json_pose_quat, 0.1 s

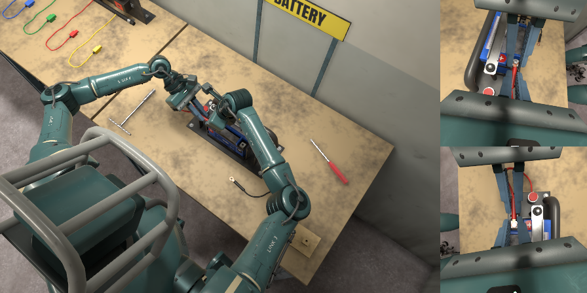R 474 139 893, -9 44 -89, 98 19 0, 16. L 473 176 886, 0 -71 -71, -100 0 0, 9. Base. Camera 115 -216 1861, 29 26 -92, 61 -79 -4
{"right": {"position": [0.474, 0.139, 0.893], "rotation": [0.180, -0.619, -0.750, -0.147], "gripper": 0.016}, "left": {"position": [0.473, 0.176, 0.886], "rotation": [0.270, 0.654, -0.653, 0.269], "gripper": 0.009}, "base": [0.000, 0.000, 0.000]}

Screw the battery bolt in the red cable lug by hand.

{"right": {"rotation": [0.179, -0.608, -0.760, -0.146]}, "left": {"position": [0.473, 0.176, 0.885], "rotation": [0.271, 0.654, -0.654, 0.268], "gripper": 0.000}}
